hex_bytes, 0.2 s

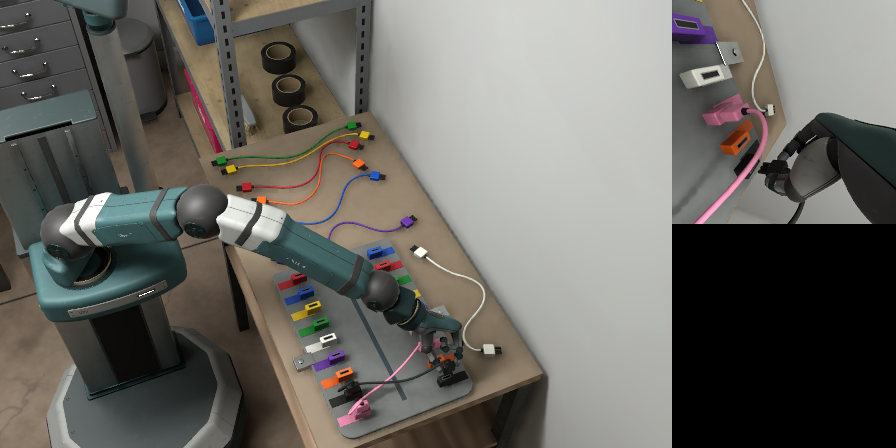R 222 1356 781, 21 82 -53, 92 2 40, 11, tips 16 30 124, 15 65 125, 6 46 62. Base. Camera 1434, 0 76 65, 100 0 0

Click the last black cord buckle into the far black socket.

8097FF813800800800FFF8008008008008008008007FF811800800800
